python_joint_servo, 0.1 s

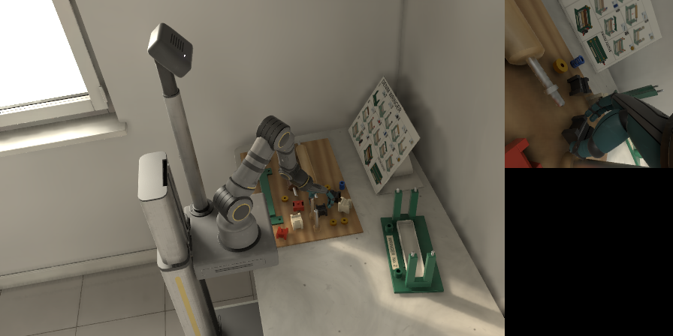R joints -25 38 19 127 80 -45 -54, 383 178 779, -1 -26 -97, 100 0 -1, 47, tips 13 10 104, 18 69 105, 4 69 105. Torso joints 540. Base. Camera 102 -1190 2283, 2 74 -67, 98 -14 -12
arm.servo_j([-0.437, 0.670, 0.340, 2.211, 1.398, -0.783, -0.935])
arm.gripper.move(0.047)
arm.move_thumb(0.013, 0.010, 0.104)
arm.move_index(0.018, 0.069, 0.105)
arm.move_middle(0.004, 0.069, 0.105)
torso.move(0.540)
base.move(0.000, 0.000, 0.000)

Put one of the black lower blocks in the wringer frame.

arm.servo_j([-0.444, 0.704, 0.330, 2.202, 1.364, -0.788, -0.900])
arm.move_middle(0.003, 0.069, 0.105)
